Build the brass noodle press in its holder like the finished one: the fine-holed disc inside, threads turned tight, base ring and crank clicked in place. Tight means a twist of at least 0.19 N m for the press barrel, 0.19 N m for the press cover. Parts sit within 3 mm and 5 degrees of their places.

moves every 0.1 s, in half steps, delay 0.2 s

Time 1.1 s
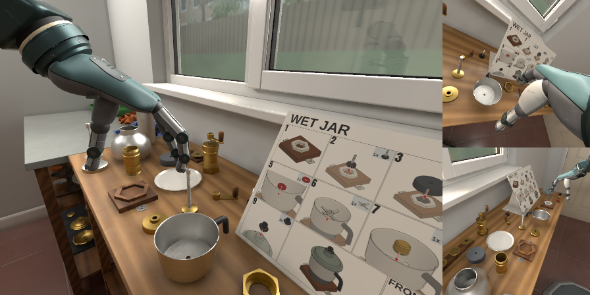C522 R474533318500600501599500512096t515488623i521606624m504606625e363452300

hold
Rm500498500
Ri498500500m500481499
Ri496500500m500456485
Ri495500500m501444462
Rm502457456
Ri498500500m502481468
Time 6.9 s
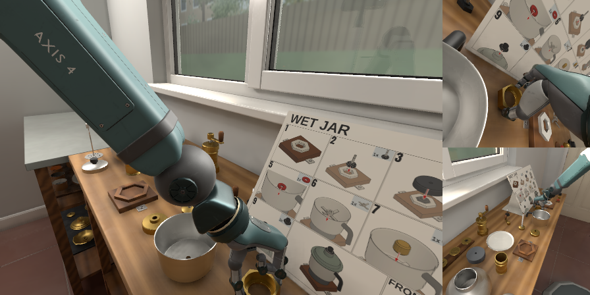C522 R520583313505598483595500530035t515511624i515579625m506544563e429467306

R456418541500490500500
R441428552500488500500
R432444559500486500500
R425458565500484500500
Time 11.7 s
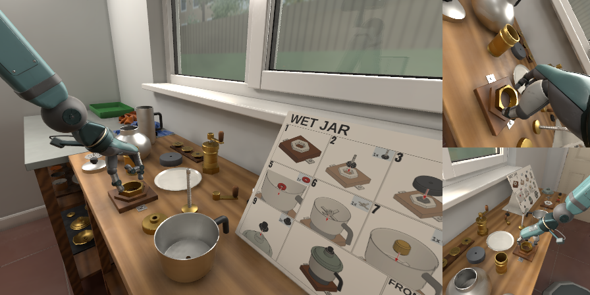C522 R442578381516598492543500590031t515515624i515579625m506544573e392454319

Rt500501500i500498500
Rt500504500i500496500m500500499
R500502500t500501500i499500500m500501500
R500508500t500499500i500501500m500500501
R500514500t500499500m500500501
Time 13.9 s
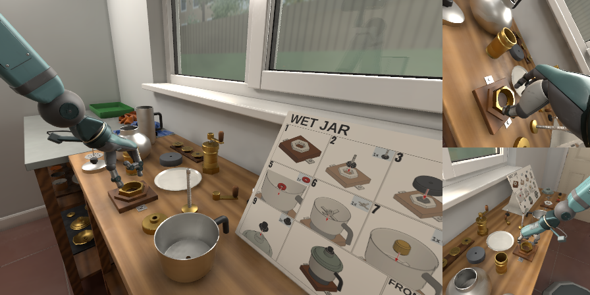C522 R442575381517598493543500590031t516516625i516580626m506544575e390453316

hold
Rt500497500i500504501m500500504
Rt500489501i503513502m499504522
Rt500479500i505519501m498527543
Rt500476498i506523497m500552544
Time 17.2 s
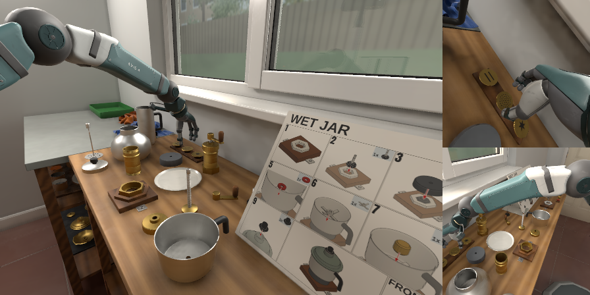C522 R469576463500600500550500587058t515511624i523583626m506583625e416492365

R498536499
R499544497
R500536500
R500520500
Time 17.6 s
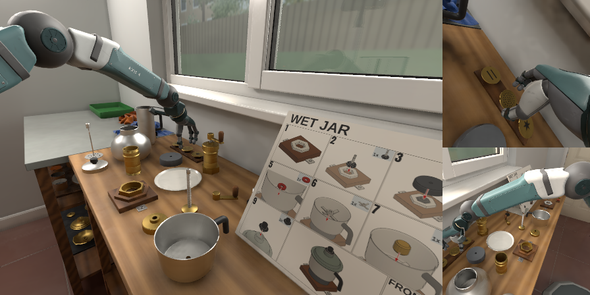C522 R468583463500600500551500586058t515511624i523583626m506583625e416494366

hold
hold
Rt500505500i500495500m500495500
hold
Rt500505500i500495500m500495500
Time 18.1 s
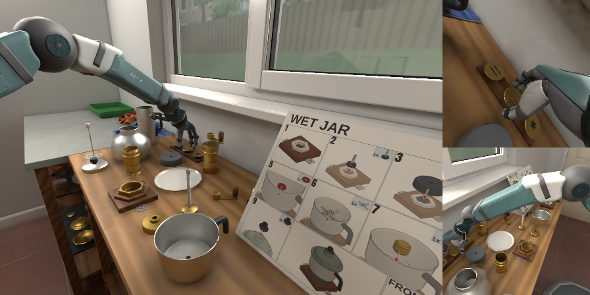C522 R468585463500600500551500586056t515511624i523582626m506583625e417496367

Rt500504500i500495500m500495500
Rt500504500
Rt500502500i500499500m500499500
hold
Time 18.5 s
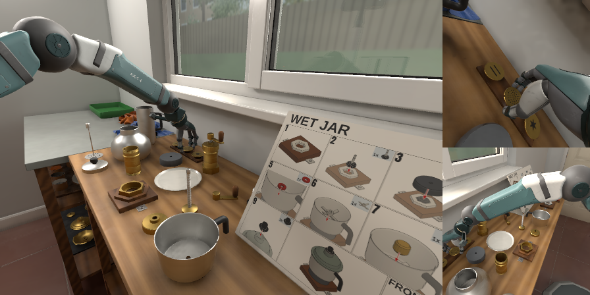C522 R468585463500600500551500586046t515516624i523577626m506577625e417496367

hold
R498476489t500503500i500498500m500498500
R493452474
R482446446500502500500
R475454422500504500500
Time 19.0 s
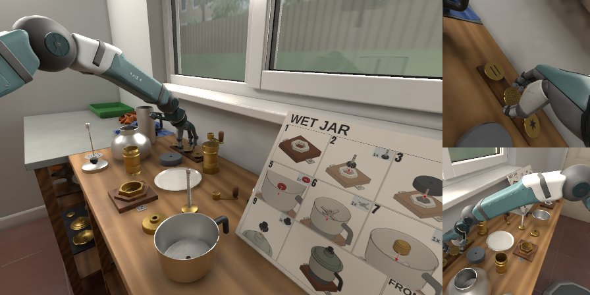C522 R468582462500600500551500586045t515516624i524576626m506577626e416491364

R468464404500504500500
R466474399500504500500
R467484397497504501500
R468488395497506501500
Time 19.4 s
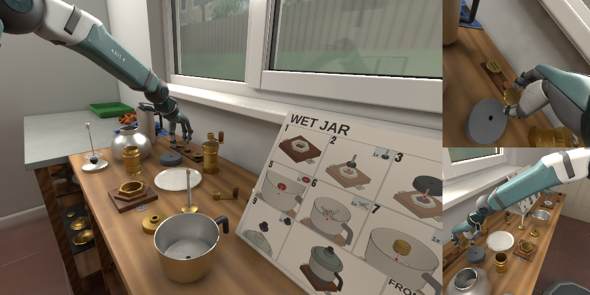C522 R461572442501600502553498585045t515516625i524576626m506577626e409473351

R467492393497506501500
R466494395497506501500
R468496395497506501500
R468498395497506501500
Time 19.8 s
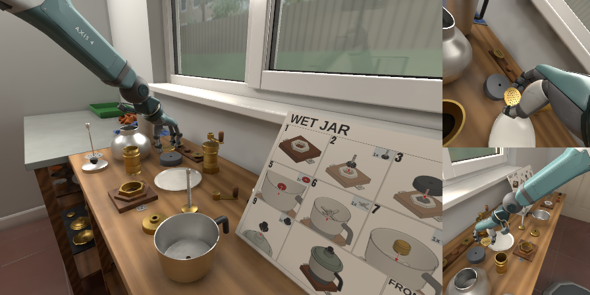C522 R455570422500600501556499583045t515516625i524576626m506577626e402462336

R466502395499508502500
R468506393500508500500
R471512399498508499500
R473520408497508501500
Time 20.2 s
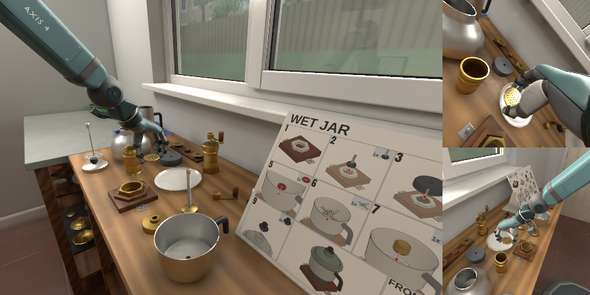C522 R448570399500600501561499579045t515516625i524576626m506577626e395455322

R479528432497508501500
R488532459
R496522481
R500508494
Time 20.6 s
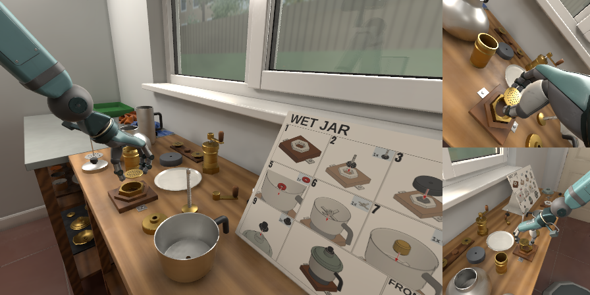C522 R442575383500600501565499576045t515516625i524576626m506577626e392453317

hold
hold
R500504500
R500508500
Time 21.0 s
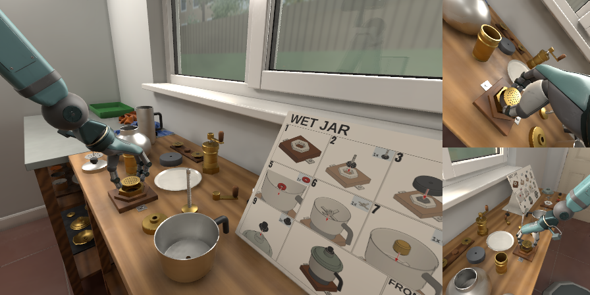C522 R442577381500600500565500576045t515516625i524576626m506577626e392453317

R500510500
R500510500i500499500
R500506500t500501500m500499500
Rt500499500i500501500m500501500
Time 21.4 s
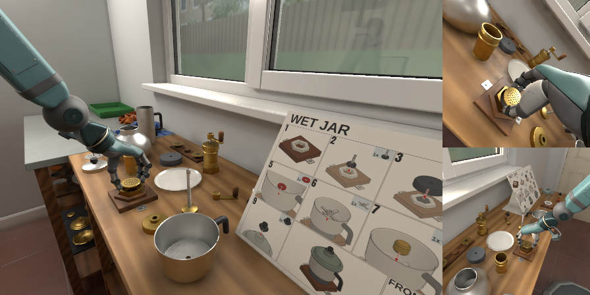C522 R442579381500600500565500576045t515516625i524576626m506576625e393454319

Rt500497500i500504500m500504500
Rt500496500i500505500m500505500
R500502500
Rt500498500m500504501
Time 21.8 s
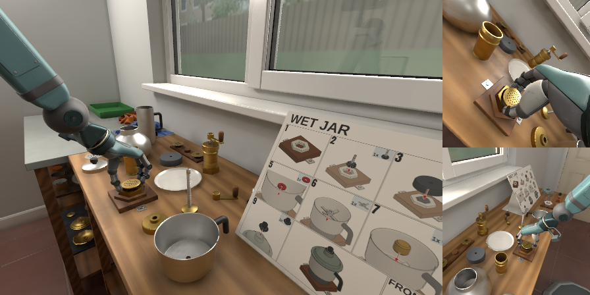C522 R442579381500600500565500576050t515513625i524579626m506578625e393454319

Rm500504501
Rm500505501
hold
Rm500505501
Rm500505501
Rm500505502
R499498502502502501500t500496500i500505500m500510501
R498482512507506503500m500511501
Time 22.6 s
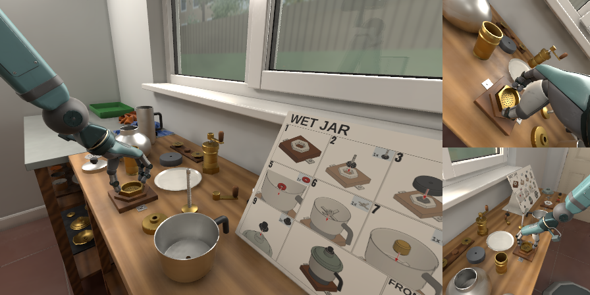C522 R442579381500600500565499576054t515512625i524581626m506580625e393454319

R492466525512512507500t500497500m500506500
R483456543524522511500m500498500
R479456559535528516500m500496500
R477460566541532520500m500496499
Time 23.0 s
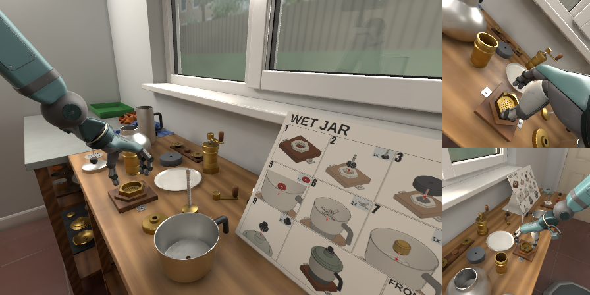C522 R440573386496599511572495569064t515508625i524585626m506589626e390453316

R474466567544532524500
R473468569543530527500
R473472569542526529500
R475476565540524529500
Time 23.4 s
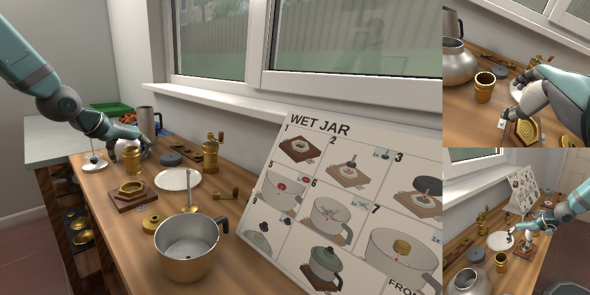C522 R434563404485587546589492545062t515508625i524586626m506585625e389453317

R478484558539520528500
R483494545530516522500
R488504532519510516500
R494504517512506509500
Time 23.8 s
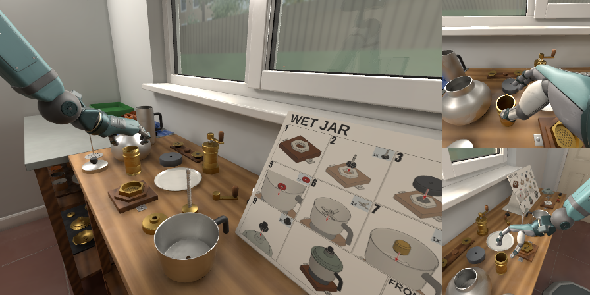C522 R430560416478570568595499532062t515508625i524586626m506585625e390454323

hold
hold
hold
R500522500
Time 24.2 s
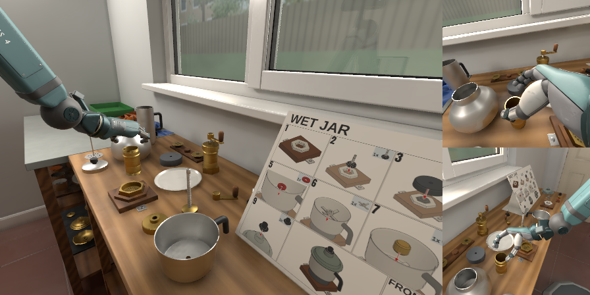C522 R429560417477566571595500530062t515508625i524586626m506585625e391455325

R500542500
R500548500
R501542498
R501524498
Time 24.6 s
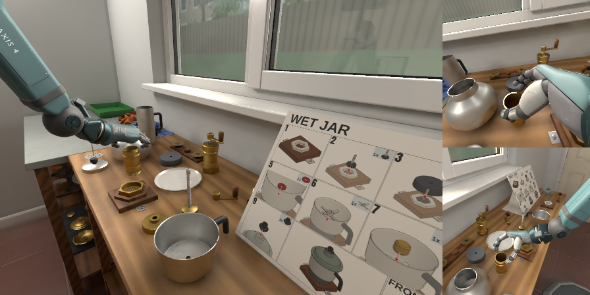C522 R429569417477567571595500530062t515508625i524586626m506585625e394458332

R500508500
hold
Rt500505500i500495500m500494500
Rt500511500i500489500m500488500
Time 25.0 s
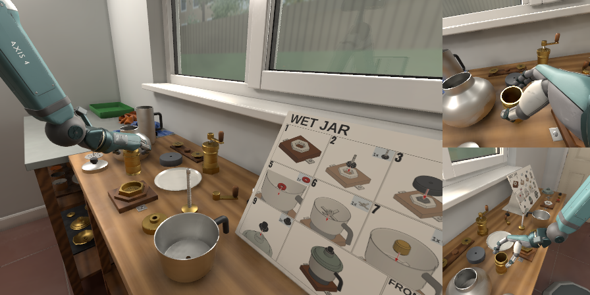C522 R429571417477567571595500530062t515508625i524586626m506585625e396459335

Rt500511500i500489500m500488500
Rt500510500i500494500m500495500
Rt500499500m500499500
Rt500507499i500496499m500496499
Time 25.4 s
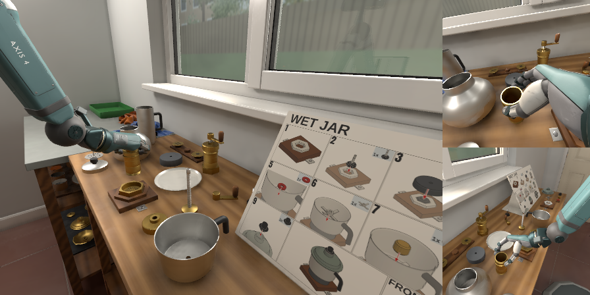C522 R429571417477567571595500530046t515515625i524576626m506577626e396459334

Rt501514497i499492498m500492498
Rt501521496i499490498m500490497
hold
Rt501521496i499489499m500490498
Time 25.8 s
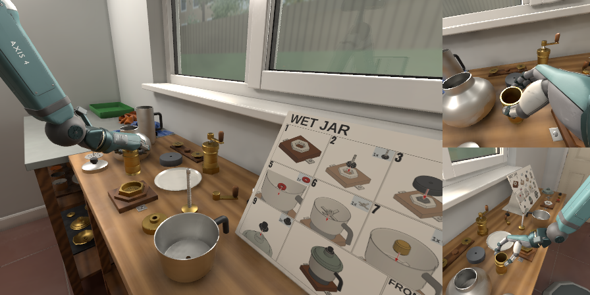C522 R429571417477567571595500530044t515516624i524575625m506576625e396459334

Ri499489498
hold
hold
R506482496
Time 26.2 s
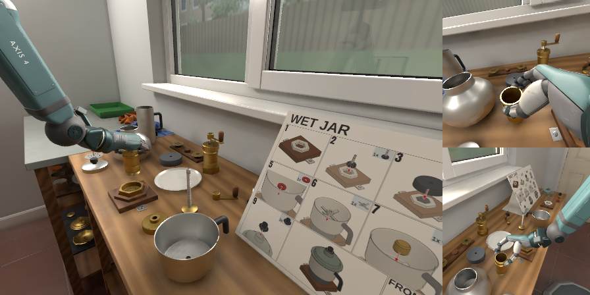C522 R429570417477567571595500530043t515516624i524574625m507575625e396459334

R514464491500504500500
R531454480500508500500
R549454468500514500500
R568462458500518500500
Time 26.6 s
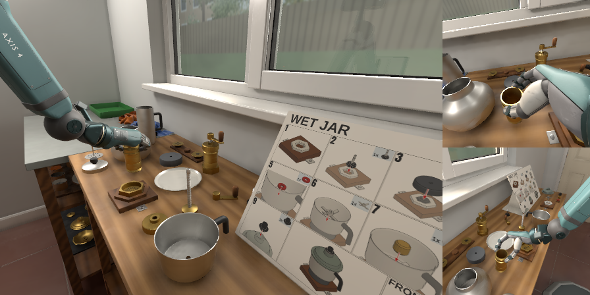C522 R434564414481567572597500526043t514516624i524574625m507575625e394457328

R577474450500522500500
R580482449500522500500t504521496i499490498
R577486450500520500500
R568490458501518498500
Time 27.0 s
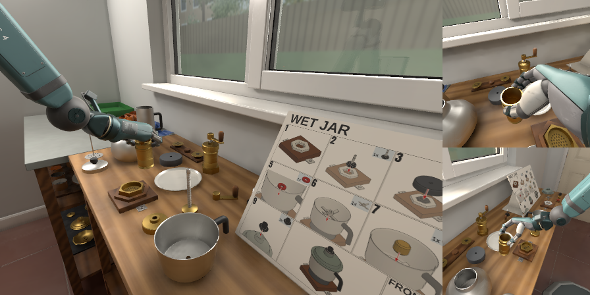C522 R448559406490567574599501513043t514516624i524574625m507575625e393454321

R557492464501514498500
R542492474500510500500
R529494479500508500500
R515496489
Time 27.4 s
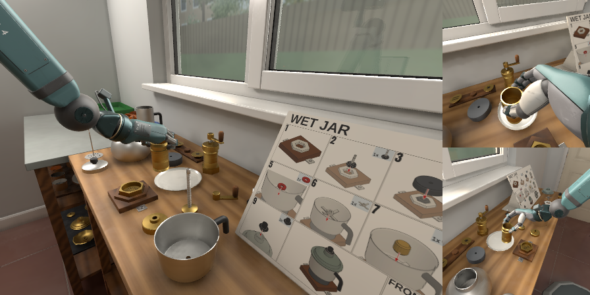C522 R460557399498567574600500502043t515516624i524574625m507575625e395454319

hold
hold
R501498498
B499500500
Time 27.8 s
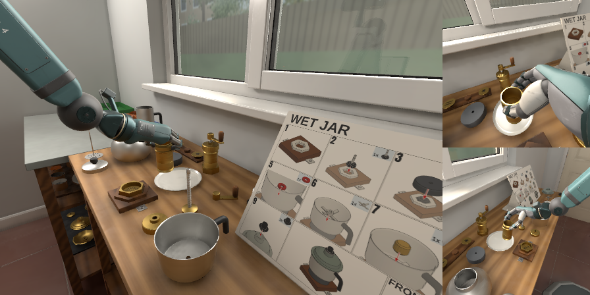C522 R462557397500567575600500500043t515516624i524574625m507575625e395454318

B490500500
B475500500
B461500500
B453500500
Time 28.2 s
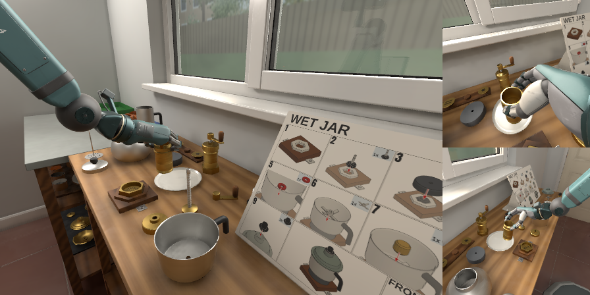C522 R459557394500567574600500500043t515516624i524574625m507575625e392454315

B452500500
B460500500
B475500500
hold
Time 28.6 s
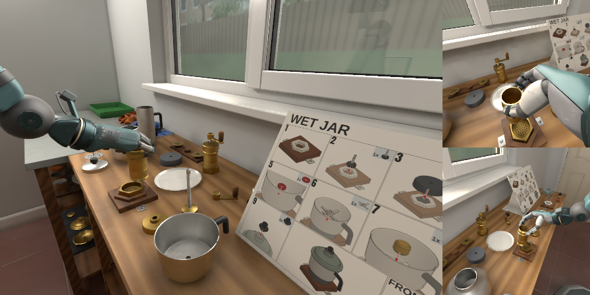C522 R442556380500567575600500500043t515516624i524574625m507575625e377454302

hold
hold
hold
hold
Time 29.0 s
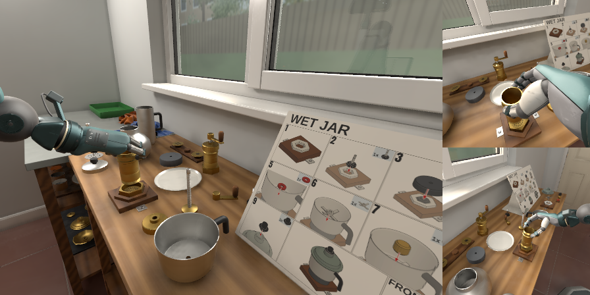C522 R443557380500567574600500500043t515516624i524574625m507575625e376454301

hold
hold
hold
R500504500498498499500
R500510500494496500500
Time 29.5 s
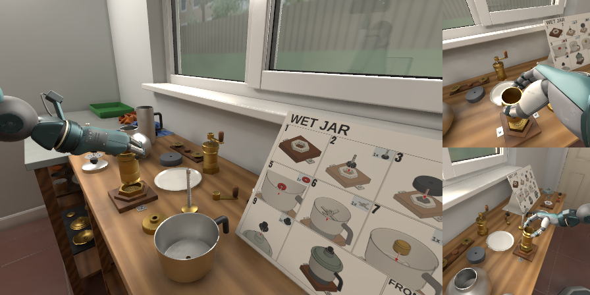C522 R442557380500567574600500500043t515516624i524574625m507575625e376454301

R500514500492496499500
R501512498494496500500
R501508498
hold
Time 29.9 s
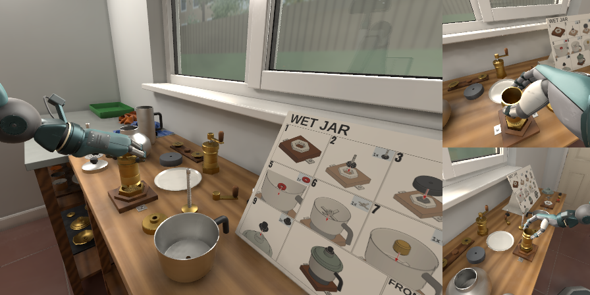C522 R442560380499570571600499503043t515516624i524574625m507575625e377455302

R500498500500500500500
hold
hold
R498502499498498499500
R498506499
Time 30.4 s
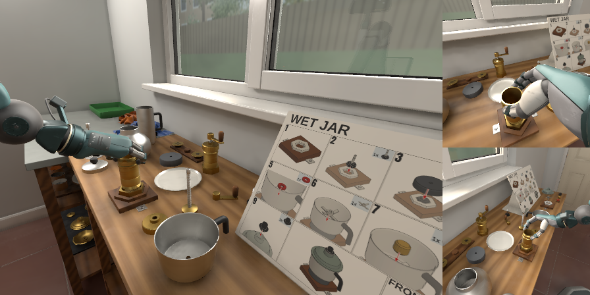C522 R443560380498571571600499503043t515516624i524574625m507575625e377455303

R500508500
R501510498
R501510498
R500508500
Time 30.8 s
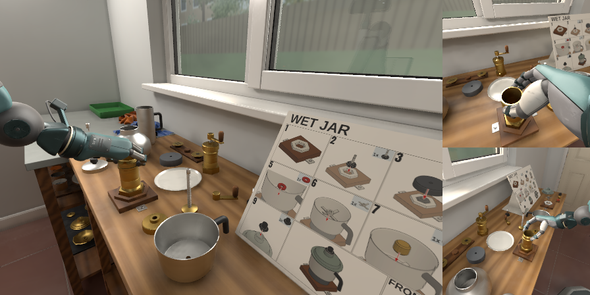C522 R442563380498571570600499503043t515516624i524574625m507575625e379455304

hold
hold
R500498500500500500500
hold
hold
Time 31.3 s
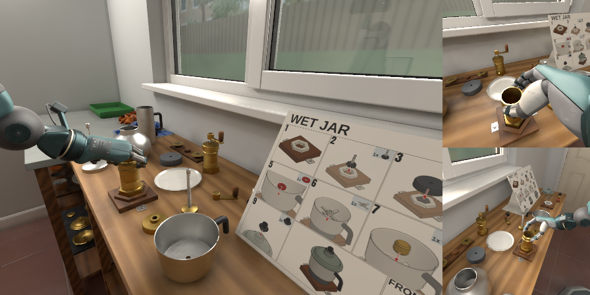C522 R442563380498571570600499504043t515516624i524574625m507574625e379456305

hold
Ri500490498m498491497
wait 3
R500500500t502515498i500493499m500494499
R500504500t501504500i500498500m500498500
Rt500499500i500501500m500501500
R500504500499500502500t500497500i500503500m500503500
Rt500495500i500507500m500506500
Rm500506500
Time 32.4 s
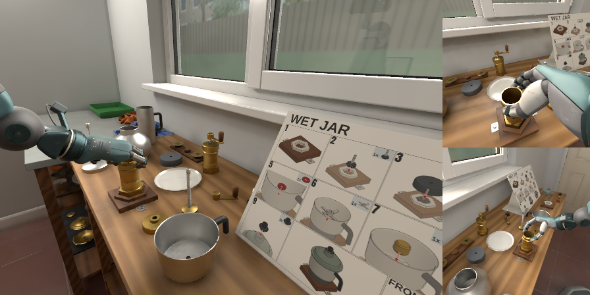C522 R442563380499571570600499503046t515514625i524575626m506576625e379456305

Rt500499500
Ri499501500m500501500
R500500500495498502500t500494500i499507500m500507500
R502502505474488505500t500489500i500512500m500512500
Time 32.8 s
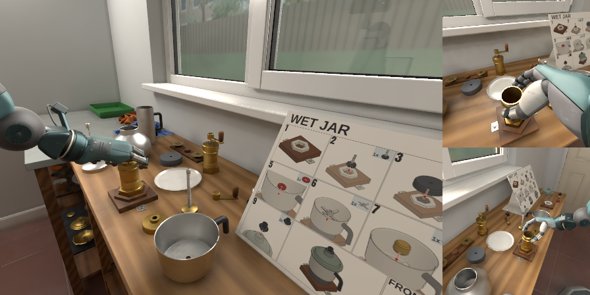C522 R442564380498571570600499503056t515511625i524582626m506582625e380456305

R503500508455478511500
R505500508444472517500m500506500
R505500508443468519500
R505504510445464521500
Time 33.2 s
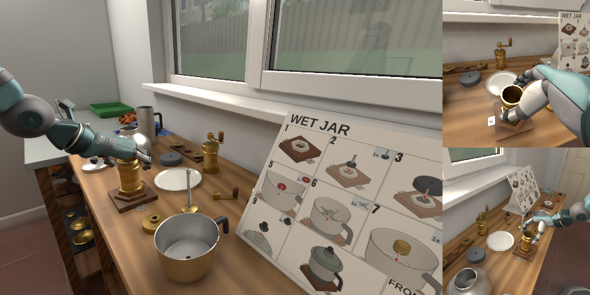C522 R442565380487585551599507514076t515501625i524593626m506593625e379456304

R505506510448460525500
R505506510449460525500
R503508510454460529500
R501510509458460531500
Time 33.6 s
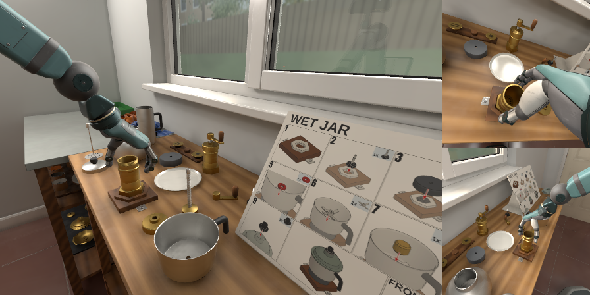C522 R443566381464593507589532532078t515500625i524593626m506593625e387461313

R501510509465464529500t500506500i500494500m500493500
R500504504480478518500t500511500i500489500m500489500
Rt500511500i500489500
Rt500502500i499500500m500499500
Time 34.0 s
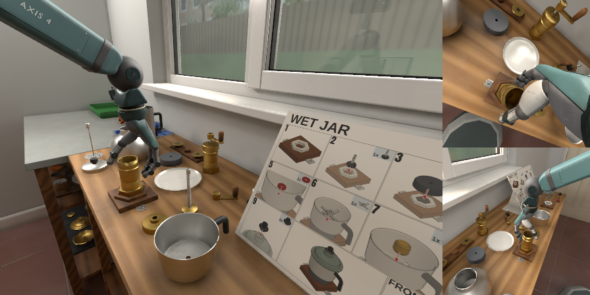C522 R443567381449581470569559541073t515502625i524590626m506590625e396470324

Rt500504500i499500500m500497499
Rt500508500i499497500m500495499
R501500498500508500500
R501502496500534500500t500509500i500494500m500493500
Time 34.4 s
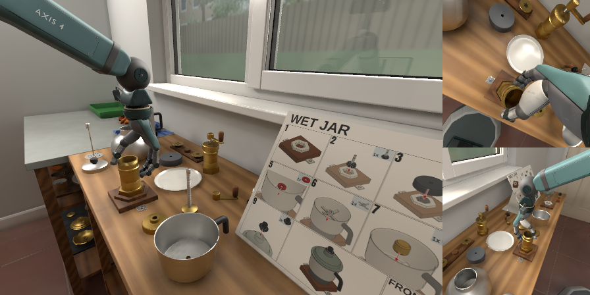C522 R443567381449580469568560542062t515509625i524586626m506586625e396470324

R503502493500564500500m500493499
R502500490499592502500
R498500489499610502500
R496502488500616500500
